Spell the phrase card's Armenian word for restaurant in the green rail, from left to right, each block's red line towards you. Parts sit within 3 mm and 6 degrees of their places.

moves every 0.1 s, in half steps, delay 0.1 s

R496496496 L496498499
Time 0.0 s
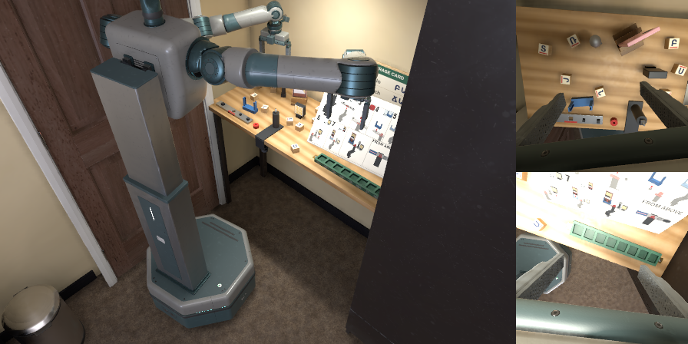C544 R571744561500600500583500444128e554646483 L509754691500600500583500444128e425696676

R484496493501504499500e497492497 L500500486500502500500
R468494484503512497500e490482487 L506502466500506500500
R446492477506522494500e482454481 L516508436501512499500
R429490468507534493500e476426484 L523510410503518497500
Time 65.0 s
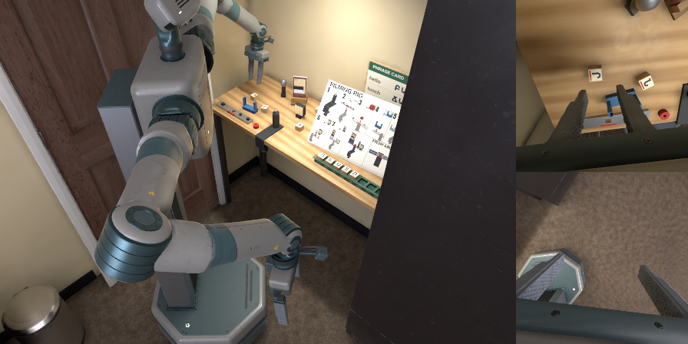C544 R505743377507600498472500404128e439629342 L482783703489599488570499428050e440660672

L491562506501508501500
L494536500
hold
L499502499501502501500
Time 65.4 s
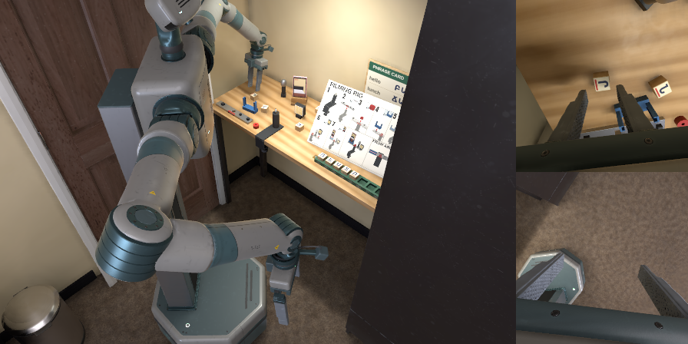C544 R505743377507600498472500404128e439629342 L480795706487599488565499424050e445670671

hold
hold
hold
hold
hold
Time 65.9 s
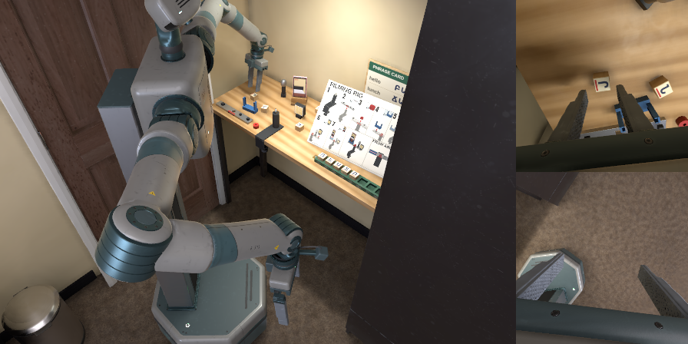C544 R505743377507600498472500404128e439629342 L481795706487598489565500424050e445670671

hold
L497498497
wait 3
L499514499
L499532499
L497548497
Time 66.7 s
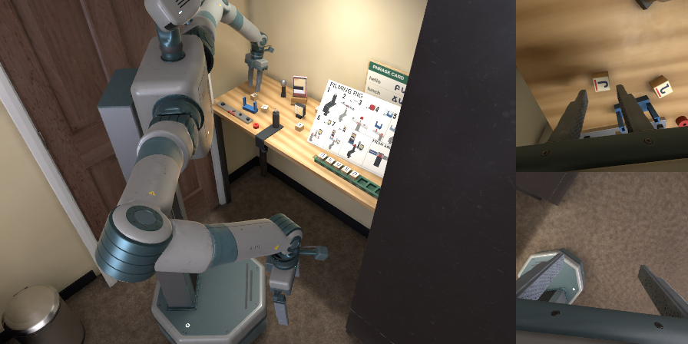C544 R505743377507600498472500404128e439629342 L481796706487598489565500424050e445670671

L497550497
L499542499
L500532500
L497518500
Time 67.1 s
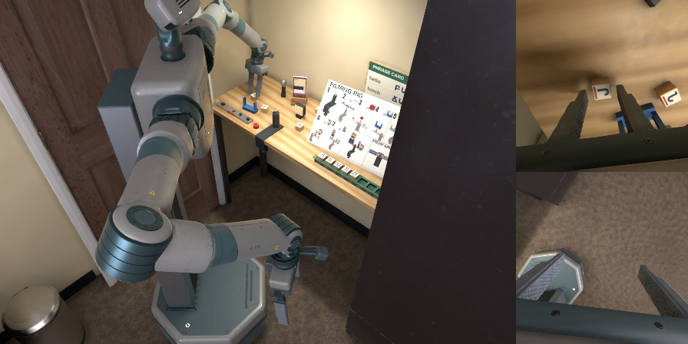C544 R505743377507600498472500404128e439629342 L480804706486598488565500424050e448677670

L499510499
hold
hold
hold
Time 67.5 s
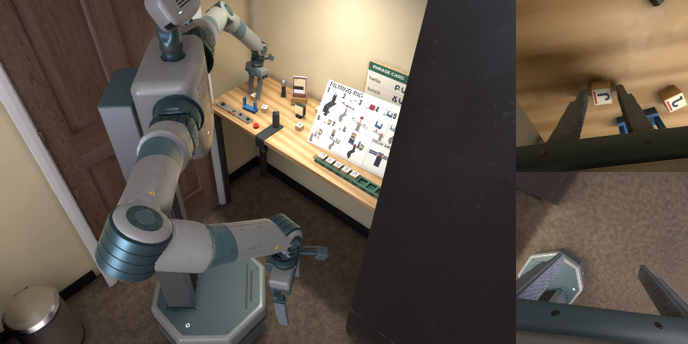C544 R505743377507600498472500404128e439629342 L480807706487598489565500424050e449680669

L497498500500500500460
L497498500500500500460
L497498500500500500465
L499498499
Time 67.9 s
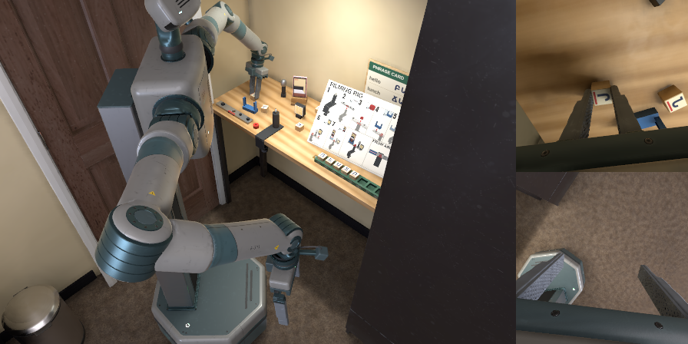C544 R505743377507600498472500404128e439629342 L481807706486598489565500424031e449680669

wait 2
L499476499
L499454499
L500418497501496499500
L503392489499490499500
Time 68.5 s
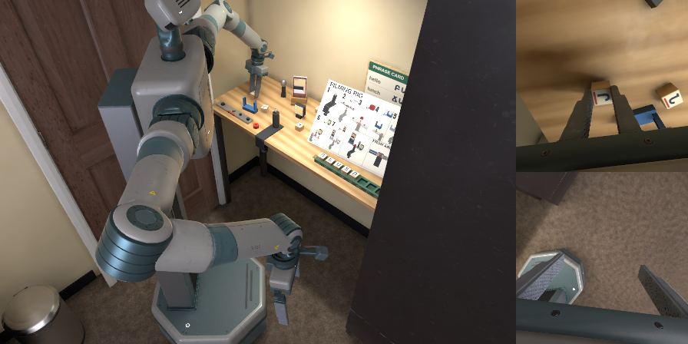C544 R505743377507600498472500404128e439629342 L481803706486598489565501424031e448677670

L511366477499484499500
L523356461497480500500
L540366435499478501500
L557386410499474501500
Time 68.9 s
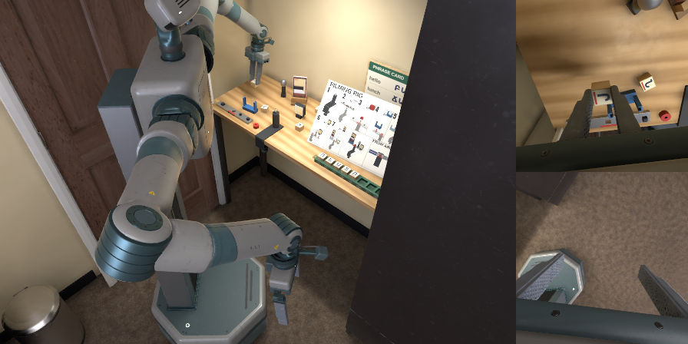C544 R505743377507600498472500404128e439629342 L483781702488599488571500430031e441661672

L574424387499472499500
L583458373499470499500
L589484365497470500500
L590494363497468500500
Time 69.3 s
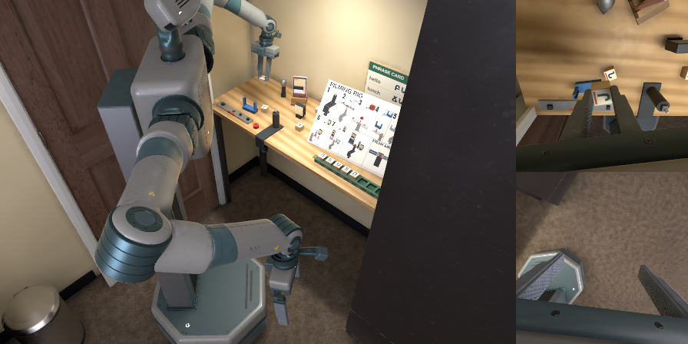C544 R505743377507600498472500404128e439629342 L496769683490599487582501443031e437652672

L591498362497466500500
L589498362499464499500
L590498361499462499500
L589498362499462499500
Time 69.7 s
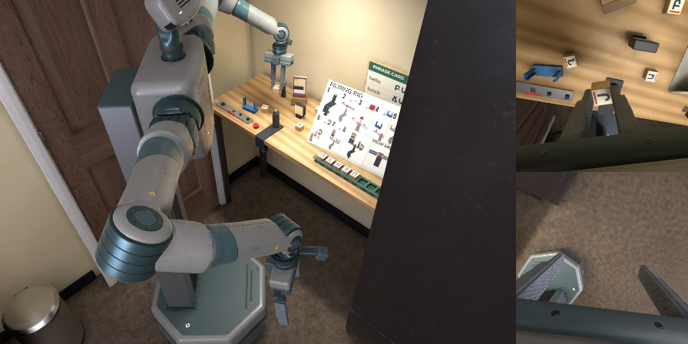C544 R505743377507600498472500404128e439629342 L511769660493599484592501460031e442658672

L591498362499462499500
L591500362500462500500e569574485
L591498362500460500500
L590498363500460500500
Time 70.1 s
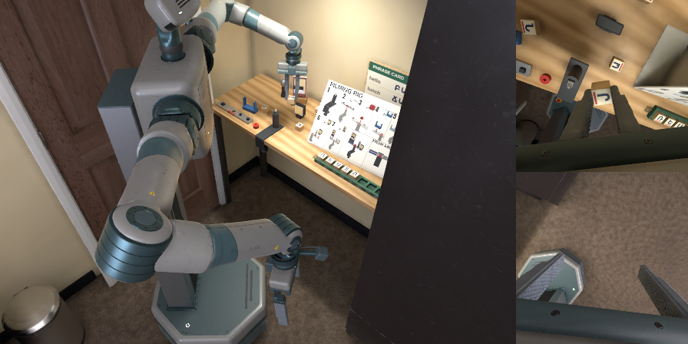C544 R505743377507600498472500404128e439629342 L527769637496599483598501481031e451671670

L590498363499460499500
L590498363500460497500
L590498363500460497500
L590498363500460497500
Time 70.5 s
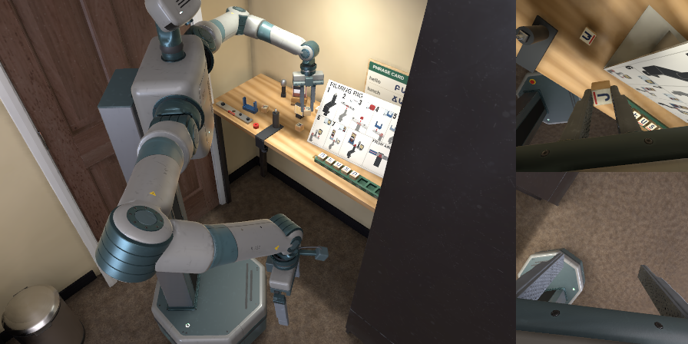C544 R505743377507600498472500404128e439628342 L543769614500599483600500505031e466683665

L590498363499460499500
L590498363499462499500
L590498363500462500500e614556410
L589498362500464500500e614548402
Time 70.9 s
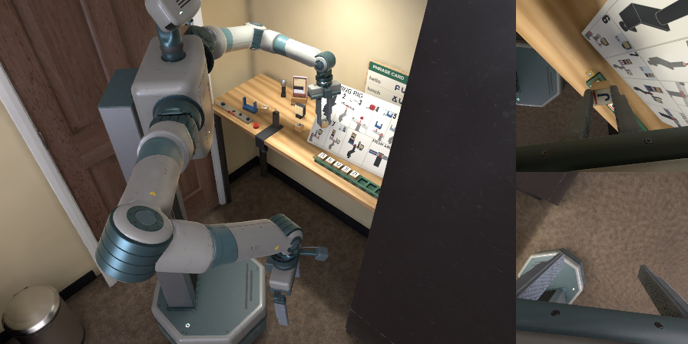C544 R505743377507600498472500404128e439628342 L559769591505598483596500528031e484696654

L590498363501466499500e612540395
L589498365500466497500
L589500365500468497500
L587506366500470497500
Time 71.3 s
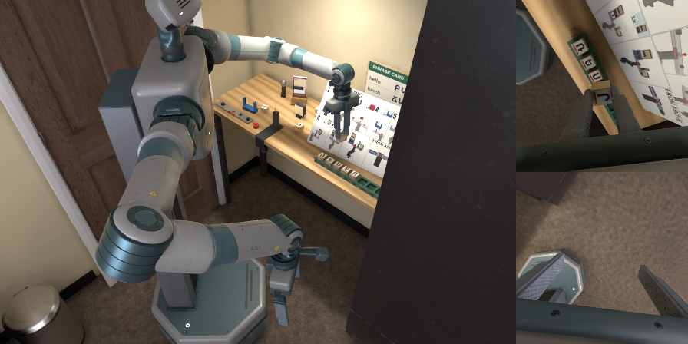C544 R505743377507600498472500404128e439628342 L575769567508599485588500547031e503703637

L583532373500472497500e572558356
L576562386500474497500e546582348
L557598413499476499500e518594362
L539618439500478497500e498584387
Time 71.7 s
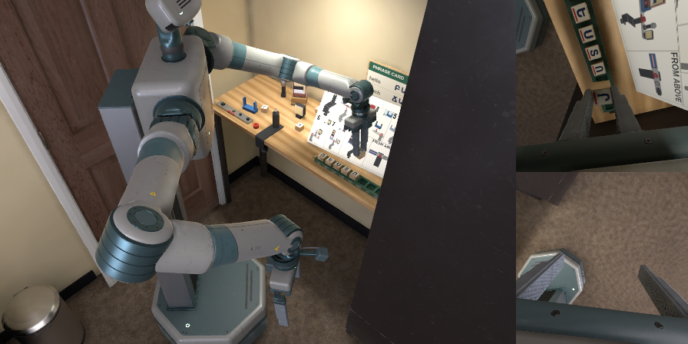C544 R505743377507600498472500404128e439628342 L589775546510599486579501561031e517712613

L520618469500482497500e482576414
L510606487500486497500e472572429
L501586499500492497500e471564442
L500566503e473550453
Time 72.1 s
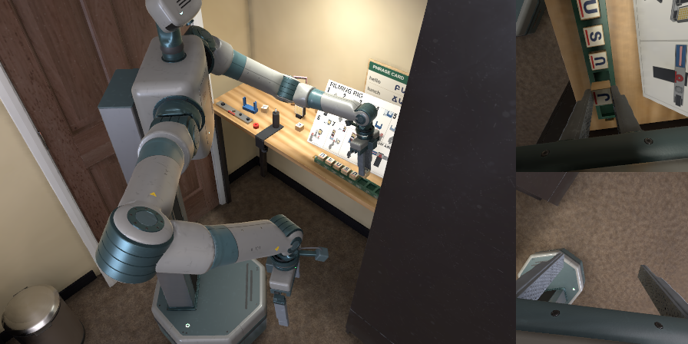C544 R505743377507600498472500404128e439628342 L594794539511598487573501569031e515725596

L497538506e485530470
L499518504
L497504503
hold
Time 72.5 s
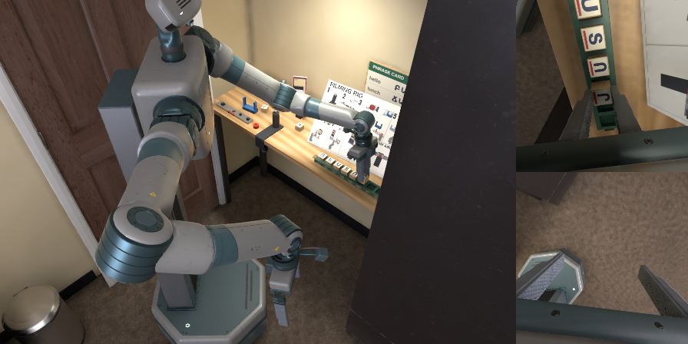C544 R505743377507600498472500404128e439628342 L594801539512598487572500569031e511732591

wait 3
L499498504
L497498506
hold
hold
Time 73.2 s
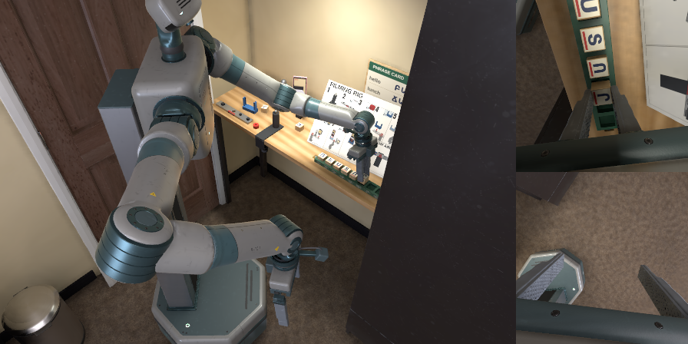C544 R505743377507600498472500404128e439628342 L594801540512598488572500569031e511732591

hold
L499498501
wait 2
L499500501
L499504501
L499510501
L499512501
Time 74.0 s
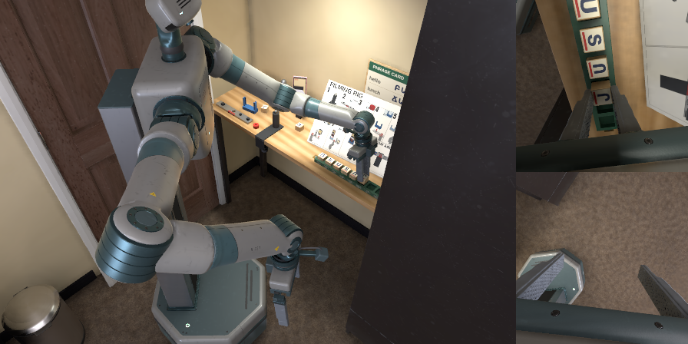C544 R505743377507600498472500404128e439628342 L594802540512598487572500569031e511732591

L499512501
L499512501
L497512503
L497510503
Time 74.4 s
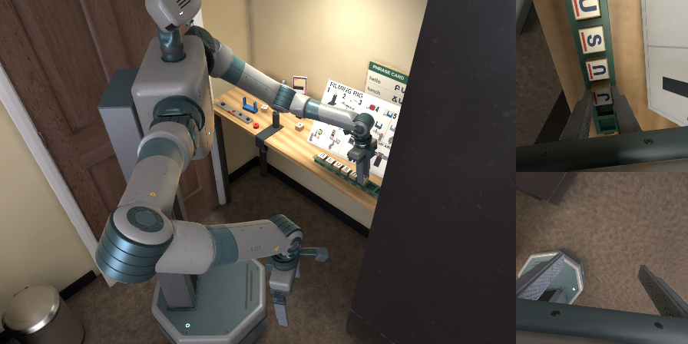C544 R505743377507600498472500404128e439628342 L594804540512598487572500569031e511733590

L497506503
hold
hold
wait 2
L499500501500500500519
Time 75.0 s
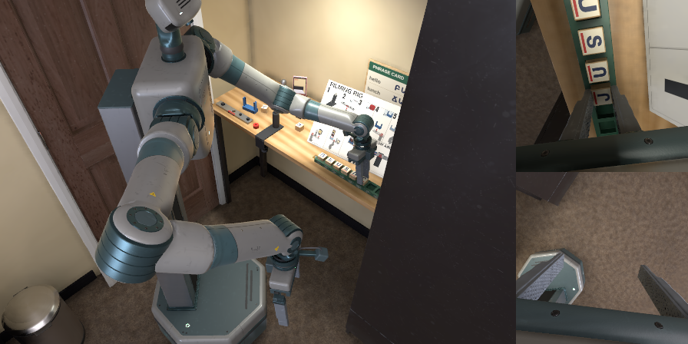C544 R505743377507600498472500404128e439628342 L594805540512598487572500569031e511733590

hold
hold
hold
L499486501
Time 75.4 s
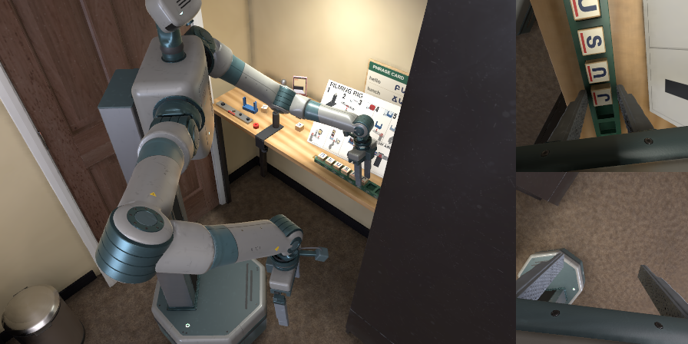C544 R505743377507600498472500404128e439628342 L594806540512598488572500569050e511733589

L499468501
L496438504500502500500e503498500
L493410507501508501500
L481386518501518501500
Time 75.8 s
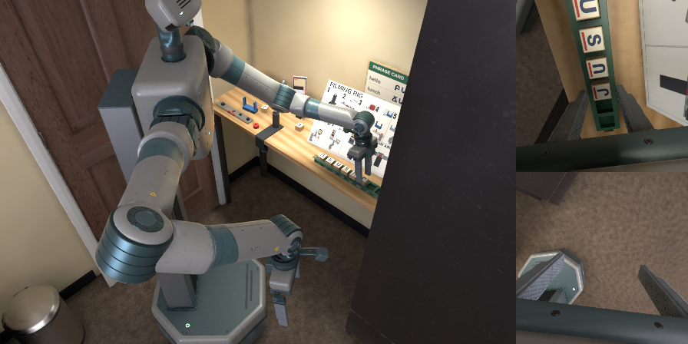C544 R505743377507600498472500404128e439628342 L594801540512598488572500569050e511733590

L469370537503528503500
L449376562503536503500
L427400586504544504500e484460606
L409436607504548504500e464464626
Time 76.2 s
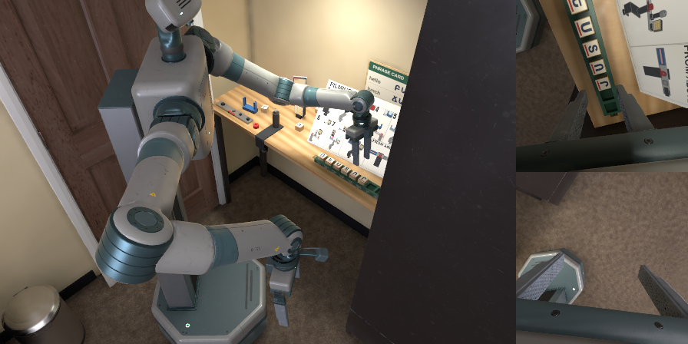C544 R505743377507600498472500404128e439628342 L590781545510599487581499559050e511729598

L396466620506552506500e447466631
L392488627506556506500
L394496629507560504500
L400500632507562504500
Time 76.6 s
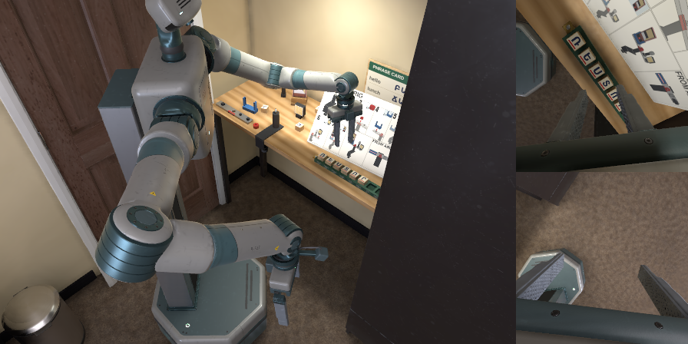C544 R505743377507600498472500404128e439628342 L572773566505599489596499529050e503724620

L406500638507562504500
L411500641506562503500
L417500647507562501500
L424498648507560501500
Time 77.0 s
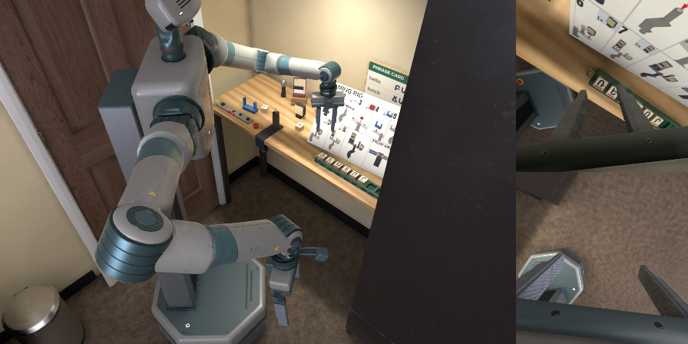C544 R505743377507600498472501404128e439628342 L556773589500600492600499493050e488717639

L430498651507558501500
L435502651506556500500
L440512650506554497500
L444532640506548497500
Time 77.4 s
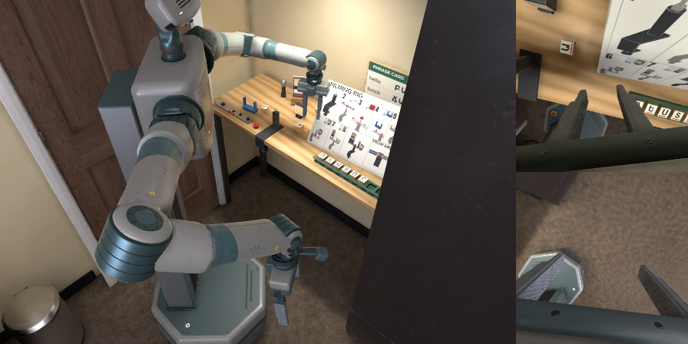C544 R505743377507600498472500404128e439628342 L544773614498600496591500459050e472705655

L451558621506542497500
L463580593504536499500
L476590561504528499500
L486582534501522499500
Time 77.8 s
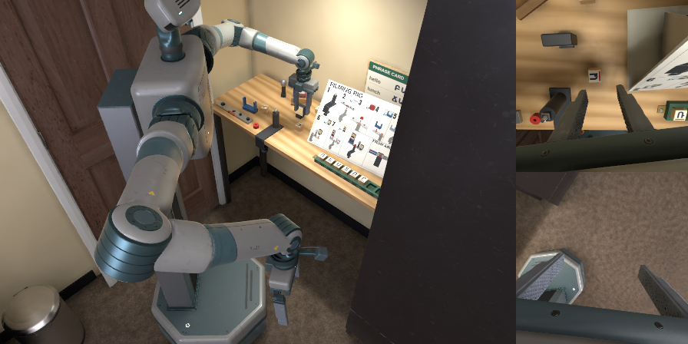C544 R505743377507600498472500404128e439628342 L537782632499600499580500440050e460696663

L494566514501514499500
L497544506501508499500
L496524501
L497508500
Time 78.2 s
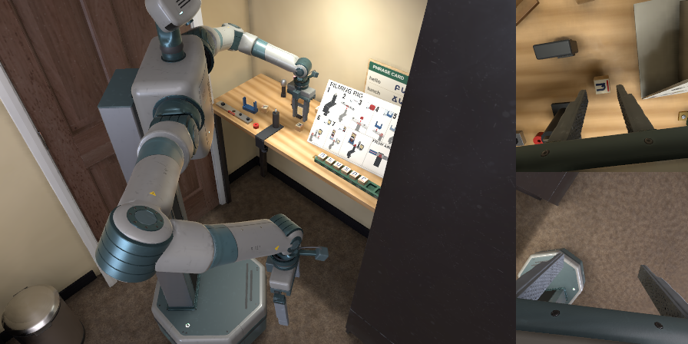C544 R505743377507600498472500404128e439628342 L536795637500600500573500432050e459700662

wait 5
L499498499
hold
hold
L499518499500502500500
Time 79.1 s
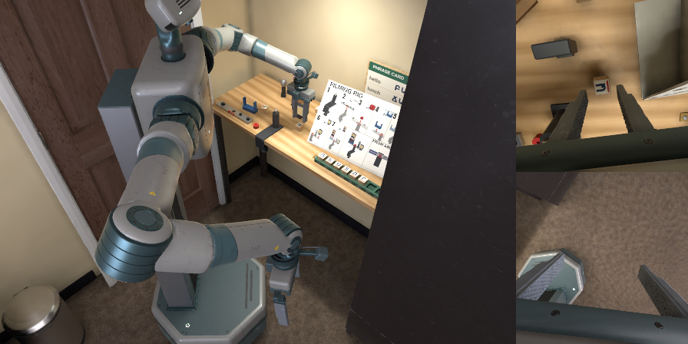C544 R505743377507600498472500404128e439628342 L536795637500600500573500432050e459700661

L499536499
L499552499500502500500
L499552499
L499544499
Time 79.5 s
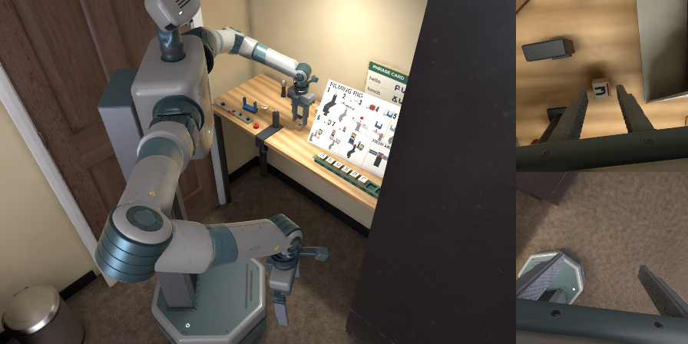C544 R505743377507600498472500404128e439628342 L536801637499600500572500431050e460703660

L497532500
L497518500
L497508500501502499460
L499502501501502499460
